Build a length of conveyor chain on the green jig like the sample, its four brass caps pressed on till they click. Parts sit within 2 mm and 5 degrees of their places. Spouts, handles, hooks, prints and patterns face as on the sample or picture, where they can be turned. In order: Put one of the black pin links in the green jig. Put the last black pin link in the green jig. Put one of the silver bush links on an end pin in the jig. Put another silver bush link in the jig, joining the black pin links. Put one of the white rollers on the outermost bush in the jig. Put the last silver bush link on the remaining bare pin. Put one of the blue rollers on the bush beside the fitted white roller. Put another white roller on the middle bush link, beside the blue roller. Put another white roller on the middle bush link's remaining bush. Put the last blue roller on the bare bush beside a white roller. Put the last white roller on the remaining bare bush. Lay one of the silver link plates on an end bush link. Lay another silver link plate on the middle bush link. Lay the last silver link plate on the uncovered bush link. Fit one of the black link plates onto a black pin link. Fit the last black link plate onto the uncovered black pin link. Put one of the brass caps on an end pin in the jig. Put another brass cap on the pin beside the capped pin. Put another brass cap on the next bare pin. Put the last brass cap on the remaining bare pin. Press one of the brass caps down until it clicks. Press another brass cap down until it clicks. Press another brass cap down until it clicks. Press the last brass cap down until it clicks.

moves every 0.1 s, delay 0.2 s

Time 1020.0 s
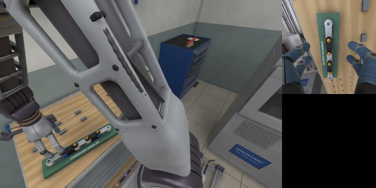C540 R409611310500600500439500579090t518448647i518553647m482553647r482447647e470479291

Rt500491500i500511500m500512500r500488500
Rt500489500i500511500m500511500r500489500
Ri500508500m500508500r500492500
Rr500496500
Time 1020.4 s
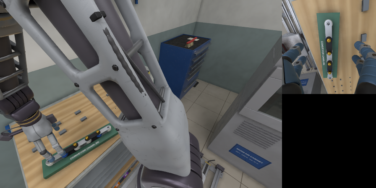C540 R409611310500600500439500579118t518433647i518568647m482568647r482432647e470479291

hold
hold
hold
hold
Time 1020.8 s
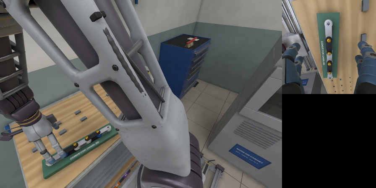C540 R409611310500600500439500579126t518426647i518574646m482574646r482426646e470479291

done
